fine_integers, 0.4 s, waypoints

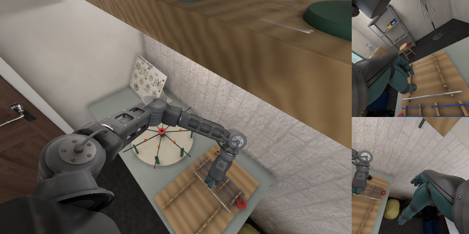R 361 -49 1301, 0 0 -100, 100 0 0, 96, tips 15 -12 123, 21 106 124, 4 106 125, -13 107 122. L 413 179 961, -8 -10 -99, 83 54 -12, 28, tips 15 -26 124, 24 -68 125, 6 -68 125, -10 -40 66. Base. Camera 190 70 1641, 25 58 -78, 92 -40 0
36097,-4935,130101,22209,22213,-8,9600,1495,-1205,12306,2111,10565,12424,395,10633,12532,-1254,10669,12163,41261,17917,96076,-14761,-27344,1944,2752,1511,-2556,12414,2356,-6793,12540,634,-6823,12481,-992,-4022,6584,0,0,0

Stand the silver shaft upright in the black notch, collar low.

36119,-4931,130048,22214,22224,-2,9600,1492,-1200,12307,2112,10562,12425,393,10631,12533,-1256,10666,12164,43453,12687,98404,-18859,-25132,-22,2801,1525,-2555,12416,2356,-6775,12536,632,-6834,12482,-990,-4022,6594,1,-4,0
